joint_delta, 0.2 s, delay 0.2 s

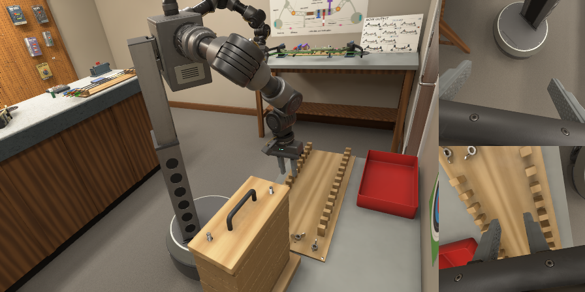R joints 24 94 -68 117 -45 -21 74, 254 -570 182, 7 -8 -99, -54 83 -11, 33. L joints 112 23 -143 88 -39 53 -167, 501 216 345, -44 -30 -85, -57 82 0, 110. Torso joints 864. Base. Camera -152 -1273 785, 20 84 -50, 94 -31 -14

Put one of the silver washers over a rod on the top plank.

R418436425408578498578500 L500500499499500501499500 B500500500
